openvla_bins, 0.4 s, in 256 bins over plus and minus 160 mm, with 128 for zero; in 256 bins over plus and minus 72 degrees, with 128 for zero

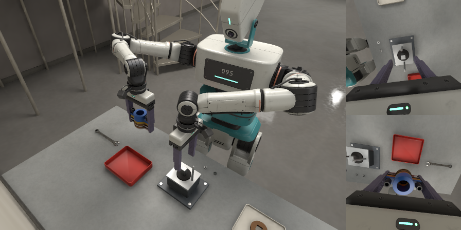R -132 36 939, 0 78 63, -79 -39 48, 100. L 44 166 830, -1 77 63, -62 49 -61, 76. Base. Camera 1671, 1 -78 -63

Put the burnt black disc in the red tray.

128 128 128 128 128 128 179 128 156 151 128 129 129 152 128 128 128
